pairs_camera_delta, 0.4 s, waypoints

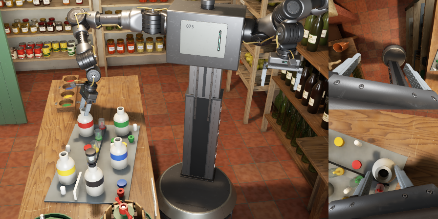R -413 5 1852, -31 87 37, -51 -48 71, 56. L 442 -97 1384, -1 83 55, -97 -14 20, 110. Base. Camera 1187, 1 -83 -55

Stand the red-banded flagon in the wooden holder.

R: position x=+1 y=+3 z=+2 rotation rx=-0.1 ry=+0.0 rz=-0.1 grip=-31 | L: position x=+0 y=+0 z=+0 | base forward=+0 left=+0 turn_left=+0.0
